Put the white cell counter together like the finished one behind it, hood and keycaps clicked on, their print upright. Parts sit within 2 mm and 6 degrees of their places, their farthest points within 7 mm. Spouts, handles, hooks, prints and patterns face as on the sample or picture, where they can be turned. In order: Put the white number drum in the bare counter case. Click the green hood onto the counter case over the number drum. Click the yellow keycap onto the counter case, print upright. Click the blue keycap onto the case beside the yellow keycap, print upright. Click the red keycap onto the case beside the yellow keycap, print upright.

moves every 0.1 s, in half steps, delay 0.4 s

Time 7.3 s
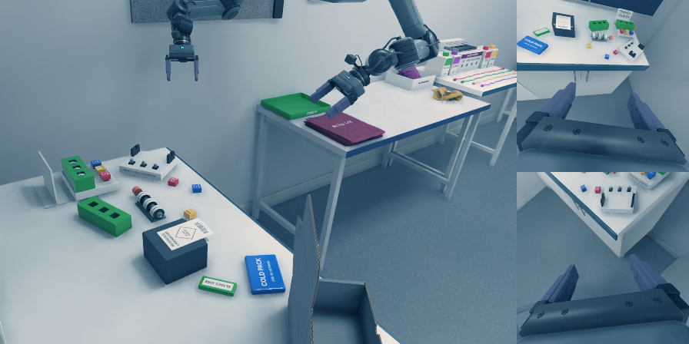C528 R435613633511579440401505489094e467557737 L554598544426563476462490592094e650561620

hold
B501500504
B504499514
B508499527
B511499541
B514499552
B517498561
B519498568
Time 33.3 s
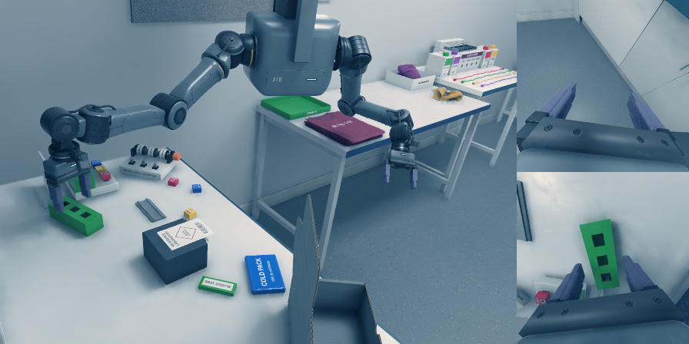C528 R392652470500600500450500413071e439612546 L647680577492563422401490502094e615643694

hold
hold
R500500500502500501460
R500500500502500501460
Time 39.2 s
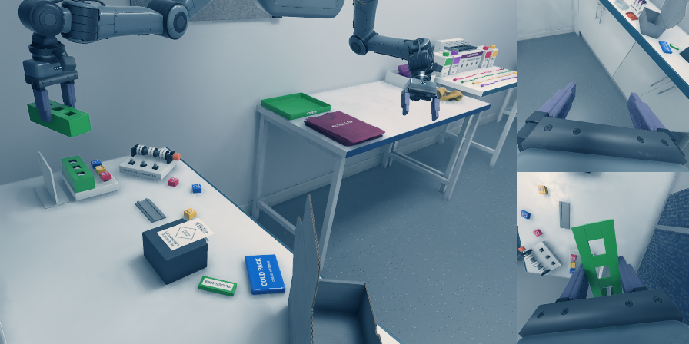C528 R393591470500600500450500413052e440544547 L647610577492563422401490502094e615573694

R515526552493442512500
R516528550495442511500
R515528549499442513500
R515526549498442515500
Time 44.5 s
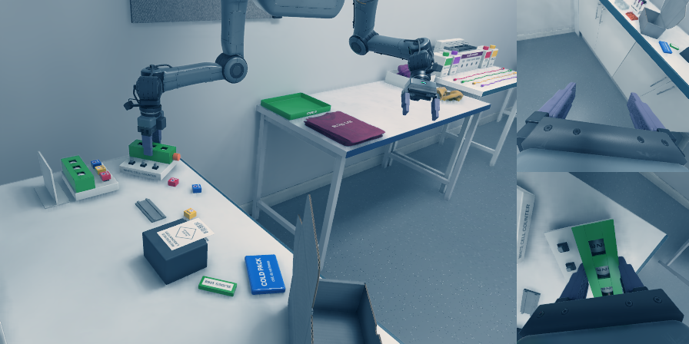C528 R423653557500600500522500597052e482591612 L647610577492563422401490502094e615573694

hold
hold
R502510501
R500502500500500500513
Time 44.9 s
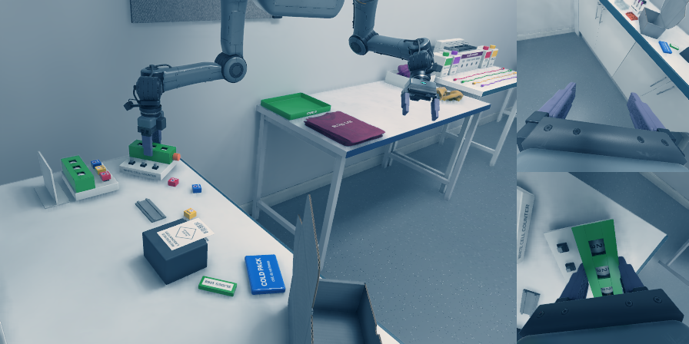C528 R423653557500600500523500597052e482591613 L647610576492563422401490502094e615573694

hold
hold
hold
hold
R500498500
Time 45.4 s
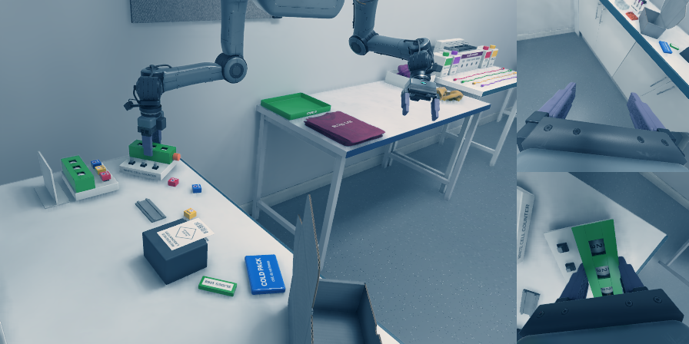C528 R423653557500600500522500597052e482591612 L647610577492563422401490502094e615573694

R500498500
hold
hold
R500496500e501496503 L500496500
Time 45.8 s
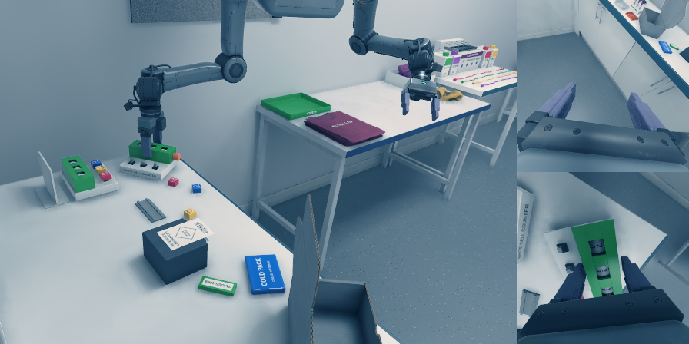C528 R423654557500600500522500597065e481591612 L647610577492563422401490502094e615573694

R500482500e501482503 L500482500e500482500
R500466500e500466500 L500466500e500466500
R501454498e502458497 L500456500e502458501
R500450500e507458493 L500452500e504456500
R500454500e506458494 L500454500e503458502
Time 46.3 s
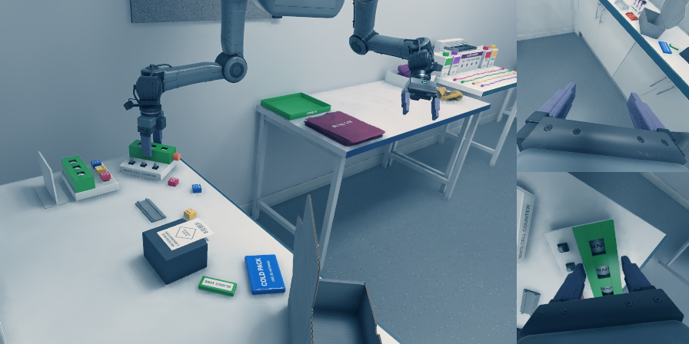C528 R423652557500600500522500597065e482591612 L647609577492563422401490502094e615573694

R500466500e493460507 L500464500e498460499
R500482500e486470515 L500480500e495472497
hold
hold
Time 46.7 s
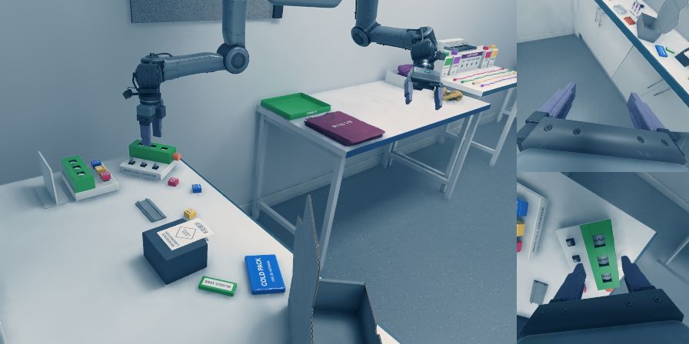C528 R423642557500600500522500597065e483583611 L647599577492563422401490502094e616564695

hold
R500498500 L500500500
R500500500500500500479
R507502488499494502500
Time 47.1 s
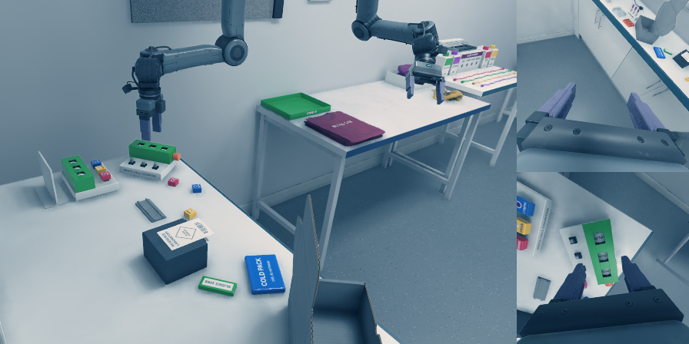C528 R423639557500600500522500597065e481576613 L647595577492563422401490502094e615558694

R518504467495486504500
R531506446489478507500
R539508433488470509500
R543510426486466510500
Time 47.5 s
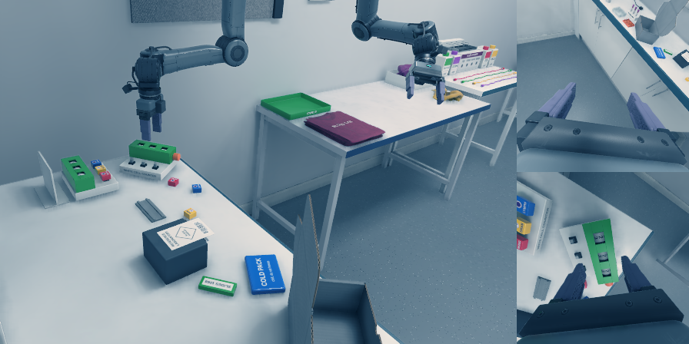C528 R423639557500600500522500597065e482576613 L647595577492563422401490502094e615558694

R547510421486466510500
R549512424488466512500
R550512423488466512500e428484486
R548510422490466513500e437484468
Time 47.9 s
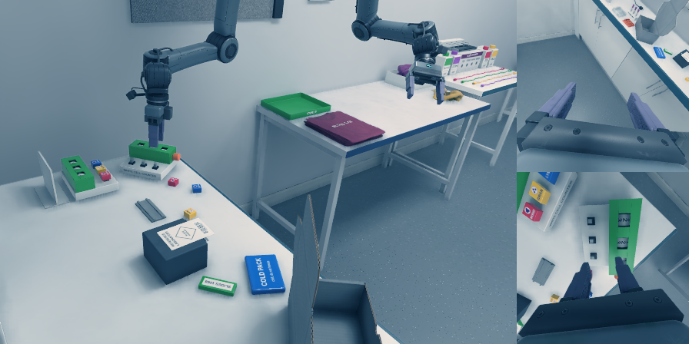C528 R430640544494600492503508600044e472576621 L647595577492563423401490502094e615558694

R547508421492466514500e442484453
R548508419492466516500e449484438
R548510422494466517500
R548510422497466517500
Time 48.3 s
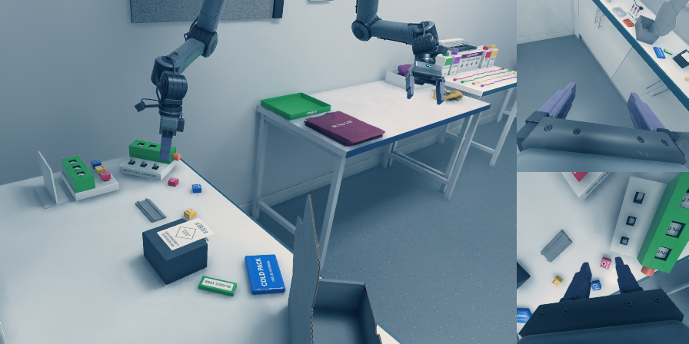C528 R439643529489598483480514597044e455572622 L647595577492563422401490502094e615558694

R548510422499468516500
R548510422501468517500
R549512424503468518500
R542518432502472515500
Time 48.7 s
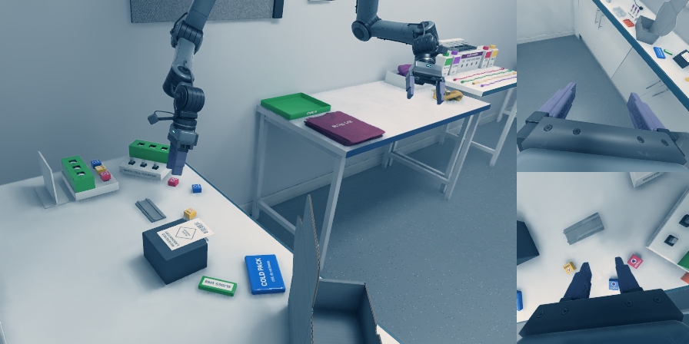C528 R451646509482595474451514586044e443569609 L647595577492563422401490502094e615559694

R535528444502476513500
R521532466502484508500
R511530486
R503522499
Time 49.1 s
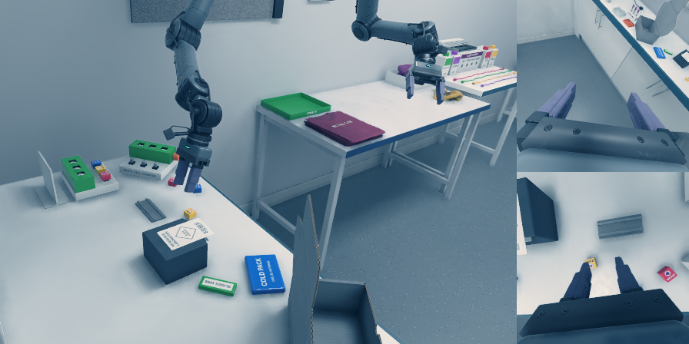C528 R461648492476593471430504571044e444565588 L647595577492563422401490502094e615559694

R501510503
hold
hold
hold
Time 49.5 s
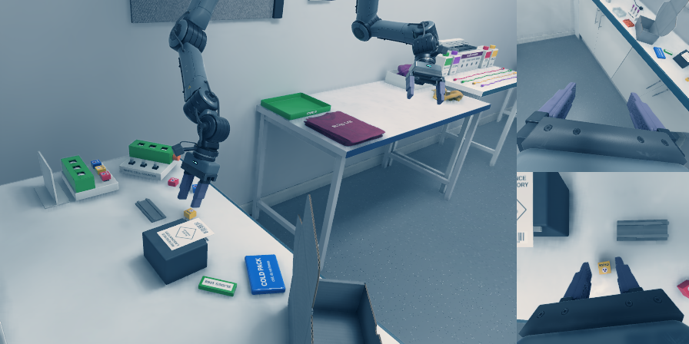C528 R465654485474592469424500565044e449563577 L647595577492563422401490502094e615559694

R500516500499502502500
R500532500499504502500
R503534499
R500528500
R500522500
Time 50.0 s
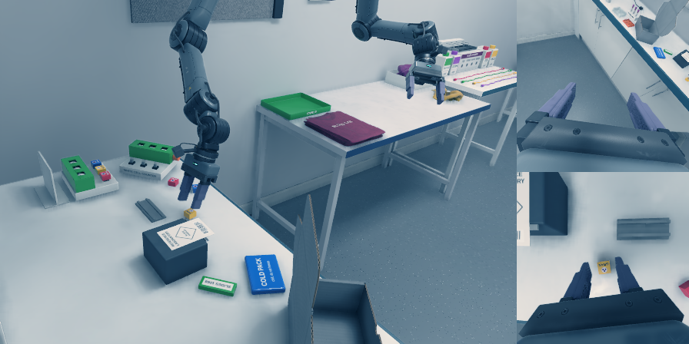C528 R465656486474592469424500565044e450563577 L647595577492563422401490502094e615559694

R500516500
hold
hold
R500500500500500500460
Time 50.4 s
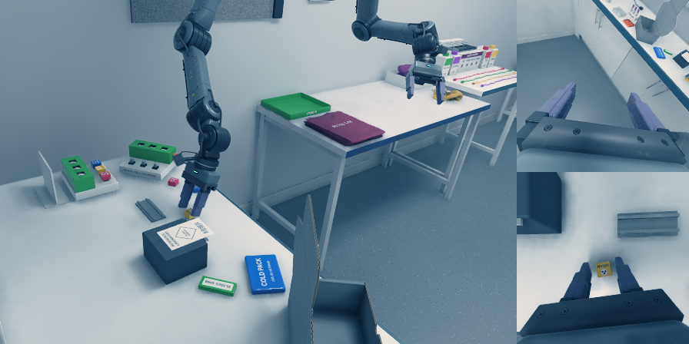C528 R465662486473591469425500566044e454563574 L647595577492563422401490502094e615559694

R500500500500500500460
R500500500500500500460
hold
R500500500500500500468
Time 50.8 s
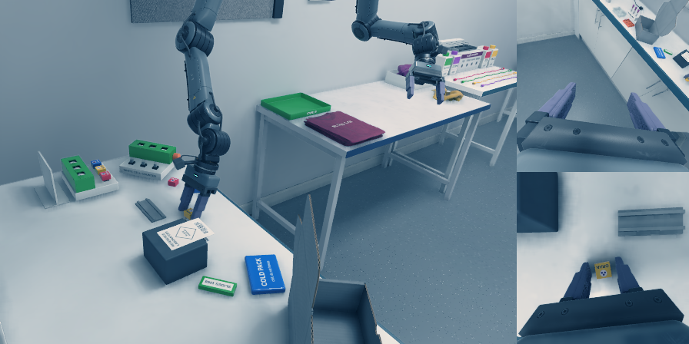C528 R465664486473591469425500566044e455563573 L647595577492563422401490502094e615559694

hold
hold
hold
hold
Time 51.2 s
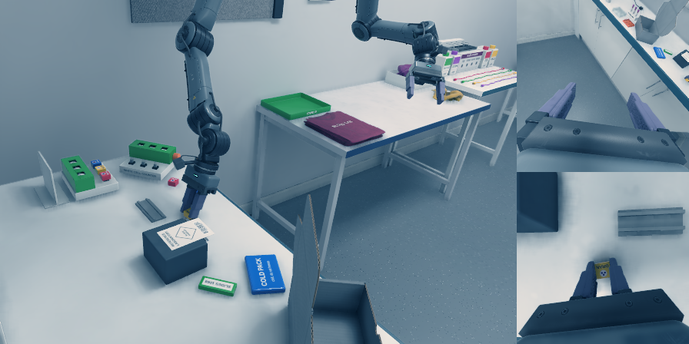C528 R465665486473591469425500566025e455563573 L647595577492563422401490502094e615559694

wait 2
R495474504
R487448513501498498500e455502538
R462448538501490498500e432500561
R445462562501482498500e416492575
R433474574500480500500e412482577
R432480576500480500500e414474574
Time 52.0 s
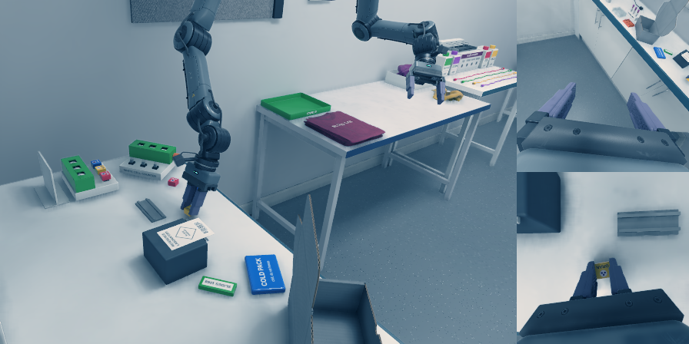C528 R465660486473591469425500566025e453563574 L647595577492563422401490502094e615559694

R432482576501480498500
R431482577501480498500
R430482575500480500500
R432484576500478500500
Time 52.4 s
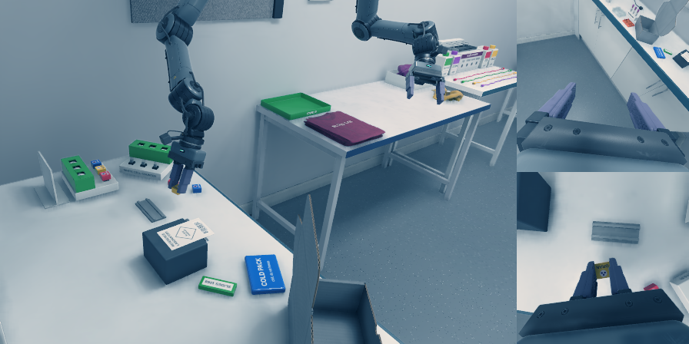C528 R454653498477592467418500557025e437562590 L647595577492563422401490502094e615558694

R432484576500478500500e435426549
R432484576500480500500e442422544
R435486575499480502500e447420536
R440490567499482502500
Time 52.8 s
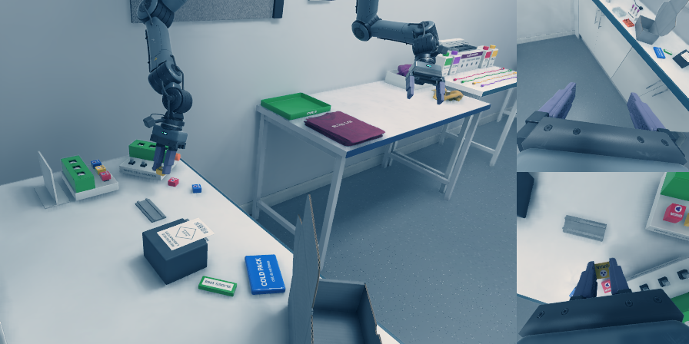C528 R438648517484592463409501542025e418551604 L647595577492563422401490502094e615558694

R459510548500488500500
R477528526500494500500
R492532509
R498526503499500502500
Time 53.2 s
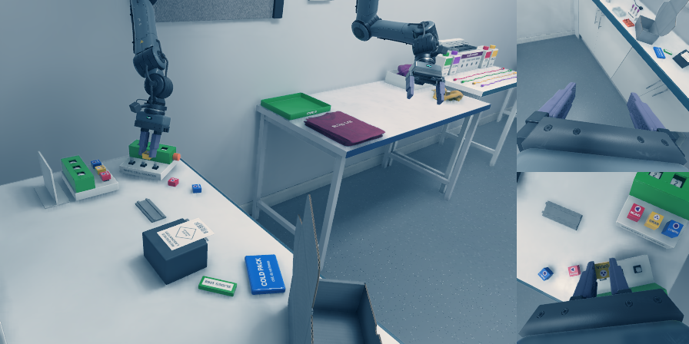C528 R425645532489591461404500529025e405534614 L647595577492563422401490502094e615558694

R500514500
R500506500500500500500
hold
hold
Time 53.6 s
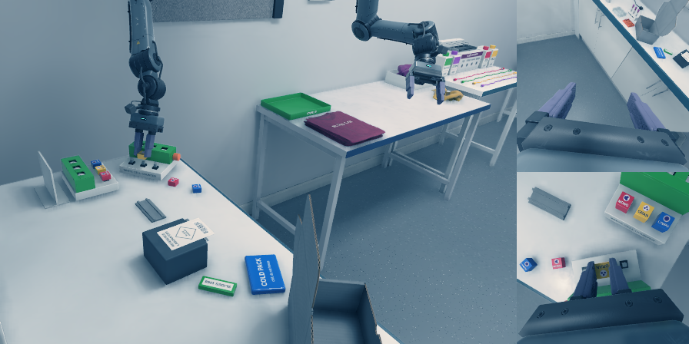C528 R419650539491591460403500523025e404531616 L647595577492563422401490502094e615558694

hold
R500502500
R500506500
R500510500
R500512500
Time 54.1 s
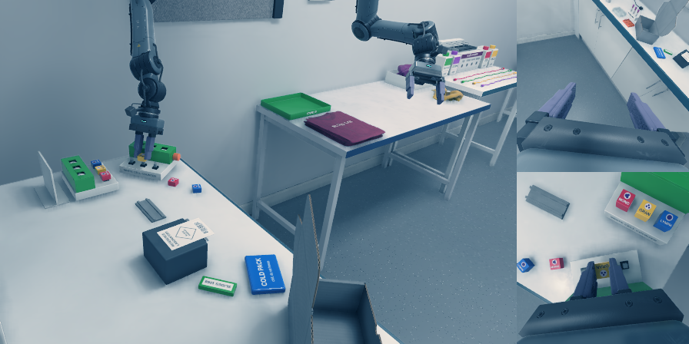C528 R419651539491591460403500523025e404532616 L647595577492563422401490502094e615558694

R500510500
R500510500
R500512500
R500512500
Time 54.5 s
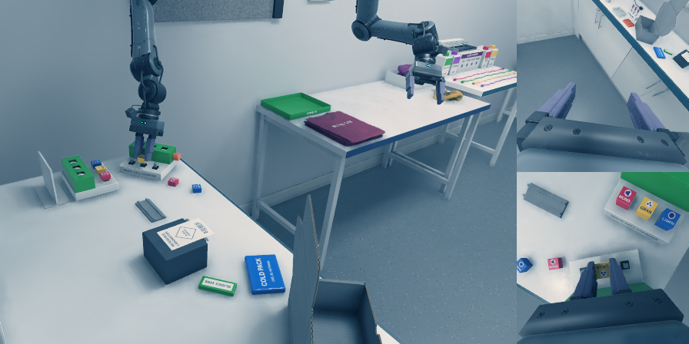C528 R419653539491591460403500523025e405533616 L647595577492563422401490502094e615558694

R501512503
R501512503
R500516504
R500518504
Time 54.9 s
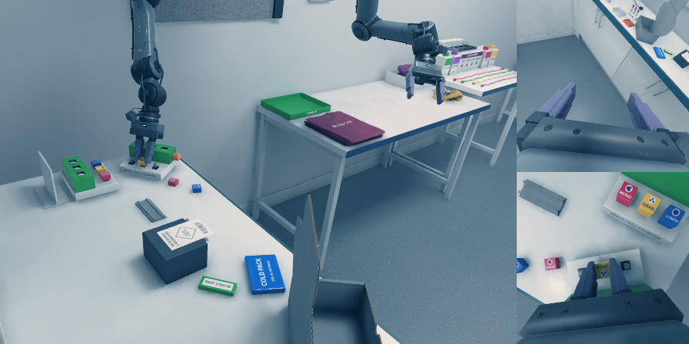C528 R419655539491591460403500523025e406535616 L647595577492563422401490502094e615558694

hold
hold
R501510503
R500502500500500500510
R500500500500500500506
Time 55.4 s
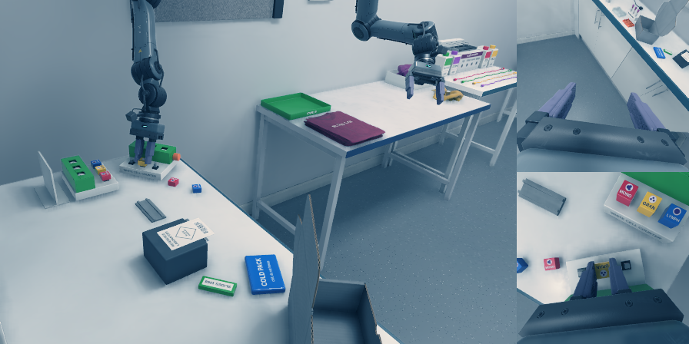C528 R419656539491591460403500523025e407536616 L647595576492563422401490502094e615558694

hold
hold
hold
hold
hold
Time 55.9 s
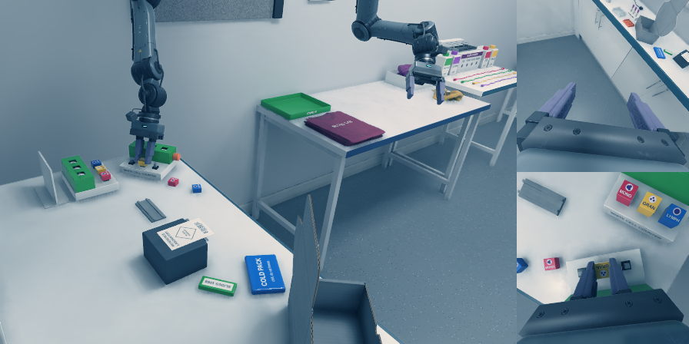C528 R419656539491591460403500523025e406536616 L647595577492563422401490502094e615559694

hold
R501496498
R502474497500498500500
R509450496500496500513
R536448484503488499500
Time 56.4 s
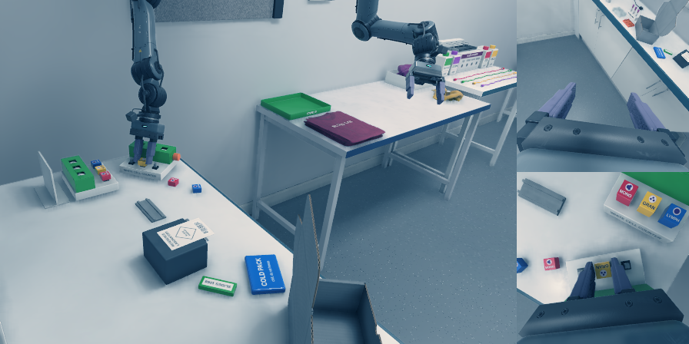C528 R419656539491591460403500523031e406536616 L647595577492563422401490502094e615558694

R569460472504478500500e495490478
R590482461503470502500
R596502463504468500500
R597510461503468499500
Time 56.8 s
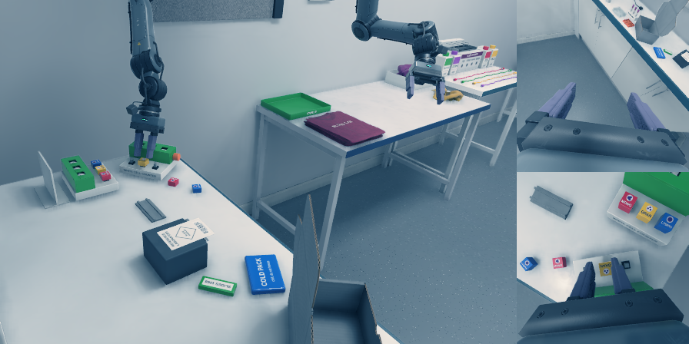C528 R421648539492591460402500520031e404531615 L647595577492563422401490502094e615558694

R597512461501468498500
R599512462501468498500
R594514462501468498500
R575524469500474500500
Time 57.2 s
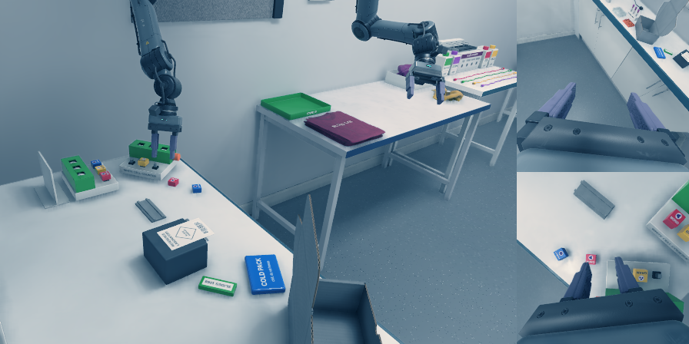C528 R440645530500592462400499498044e405533609 L647595577492563422401490502094e615558694

R553532479498482499500
R527532491e529530495
R507526497e520520503
R499516502500500500500
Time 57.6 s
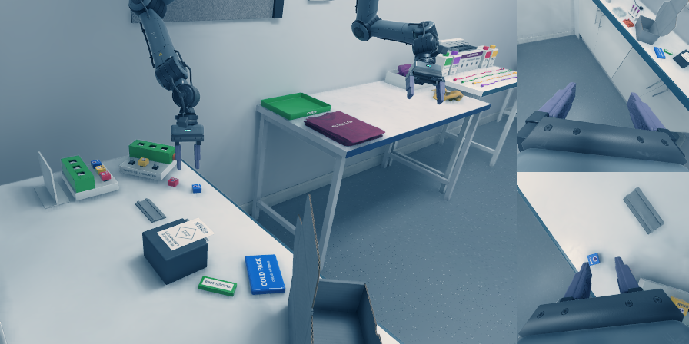C528 R461649521510593463403500474044e413544601 L647595577492563422401490502094e615558694

R500506500
hold
hold
hold
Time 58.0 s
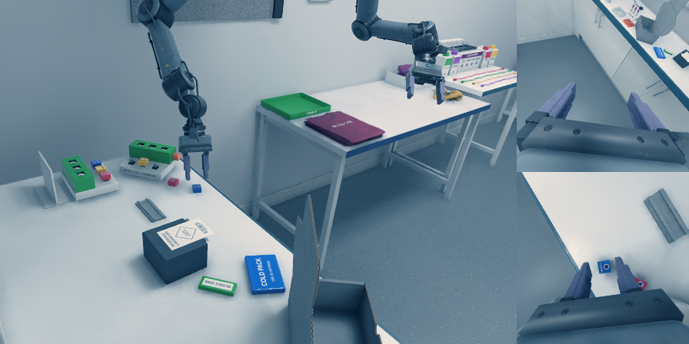C528 R466655519512592464405500469044e420551599 L647595577492563422401490502094e615558694

R498516499
R500532500
R502534501
R502528501
R498522499
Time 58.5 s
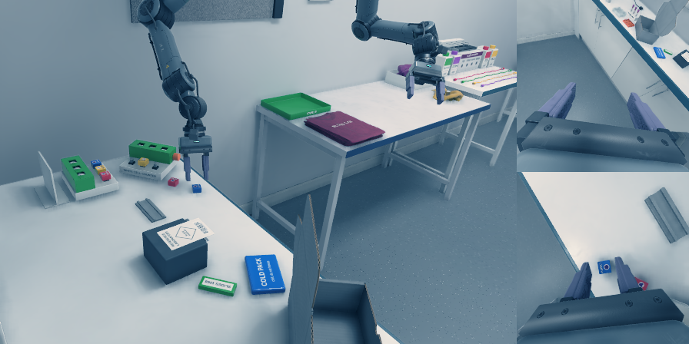C528 R466655519512592464405500468044e420551599 L647595577492563422401490502094e615558694

R500516500
hold
hold
R498500499500500500460
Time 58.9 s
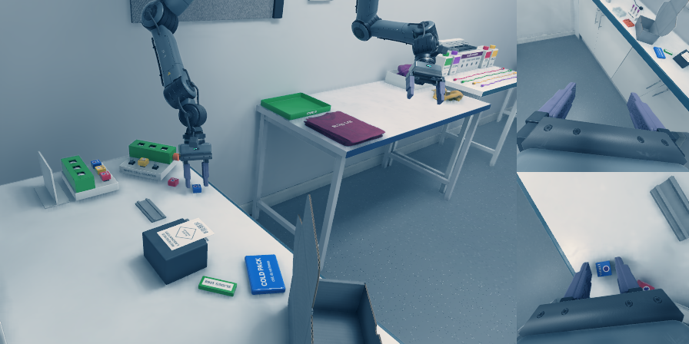C528 R466662519512592464405500468044e423554598 L647595577492563422401490502094e615558694

R500502500500500500460
R500500500500500500460
hold
R500500500500500500463
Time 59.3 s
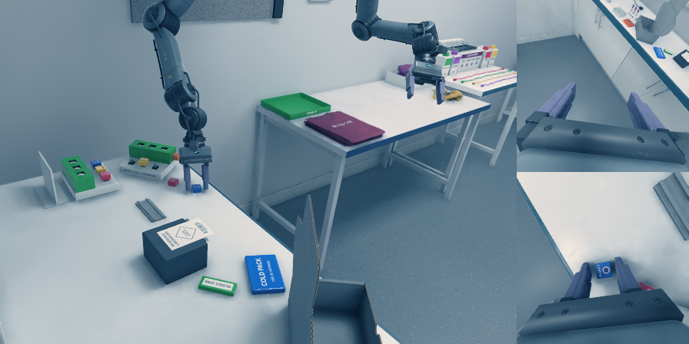C528 R466664519512592463405500468044e425555598 L647595577492563422401490502094e615558694

hold
hold
hold
R496474502501506498500
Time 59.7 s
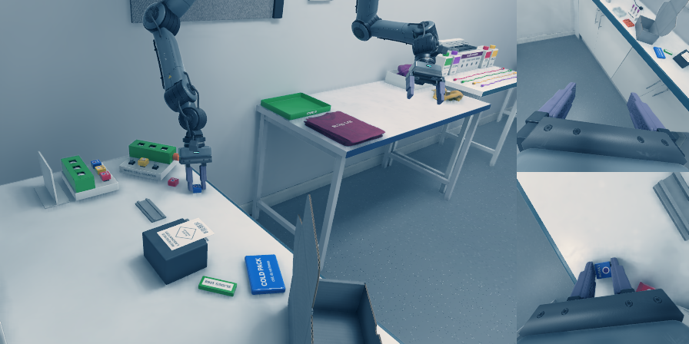C528 R466664519512592463405500468026e425555598 L647595577492563422401490502094e615558694

R490450505504516498500
R476452509507532497500
R468466513509550494500e488496530
R464478516509558494500e498506534
R462484516508558495500e502508532
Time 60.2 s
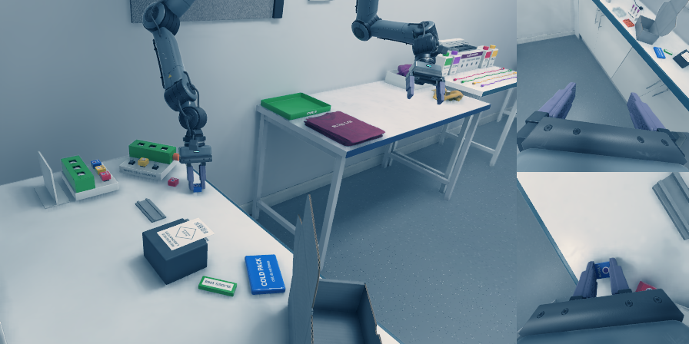C528 R466662520512592463405500470025e423554598 L647595577492563422401490502094e615558694

R463486515505558496500e506508532
R463488517505558496500e511512532
R463490517505558496500e514516530
R462488516504558498500e520520529
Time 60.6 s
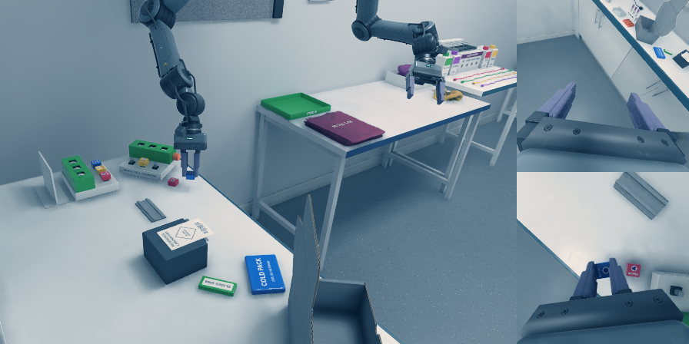C528 R459654522504594466400505504025e420552604 L647595577492563422401490502094e615558694

R463488517506558499500
R463490517504560500500
R463488517505558503500
R464488520505558503500
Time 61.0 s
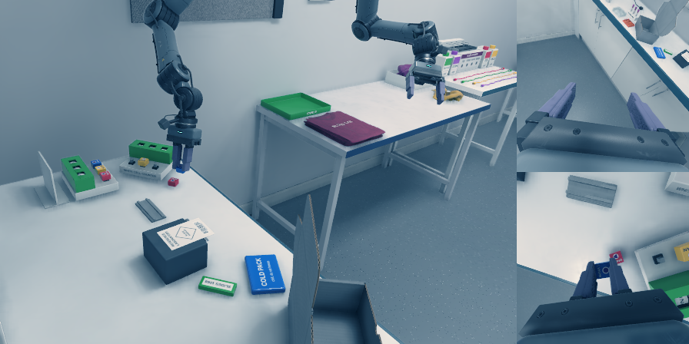C528 R451651526493595471412508547025e422555611 L647595577492563422401490502094e615559694

R465488518505558503500
R465490518506558506500
R465488518505558510500
R464490520504558512500
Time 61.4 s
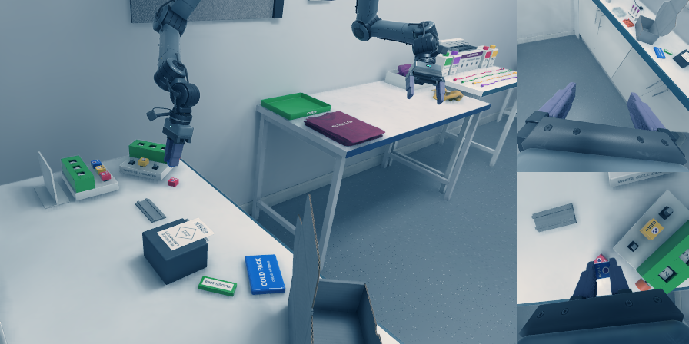C528 R443648530482596480441505581025e428560617 L647595577492563422401490502094e615559694

R465492518502556513500
R468496518501550514500
R477510511500536512500
R487526506500520507500
